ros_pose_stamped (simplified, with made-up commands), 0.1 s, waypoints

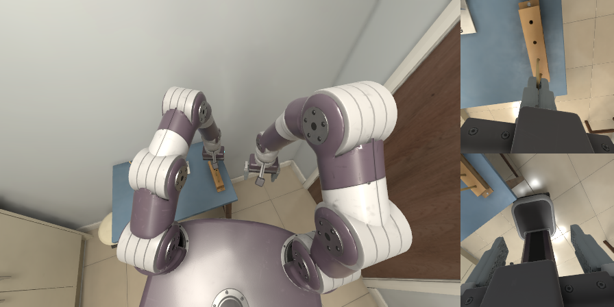R 341 -80 290, 0 0 -100, 0 -100 0, 94. L 457 120 162, -1 1 -100, 6 -100 -1, 5. Base. Camera 14 6 922, 56 5 -83, 9 -100 0
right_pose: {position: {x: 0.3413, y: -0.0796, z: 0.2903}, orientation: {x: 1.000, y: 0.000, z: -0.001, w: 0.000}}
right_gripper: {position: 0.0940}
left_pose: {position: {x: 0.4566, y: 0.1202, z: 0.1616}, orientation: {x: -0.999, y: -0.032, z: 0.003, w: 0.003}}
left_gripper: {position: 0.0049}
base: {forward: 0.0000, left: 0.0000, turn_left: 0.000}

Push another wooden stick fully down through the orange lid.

right_pose: {position: {x: 0.3410, y: -0.0792, z: 0.2905}, orientation: {x: 1.000, y: 0.000, z: -0.001, w: 0.000}}
left_pose: {position: {x: 0.4557, y: 0.1301, z: 0.2216}, orientation: {x: -0.999, y: -0.032, z: 0.002, w: 0.004}}
left_gripper: {position: 0.0000}
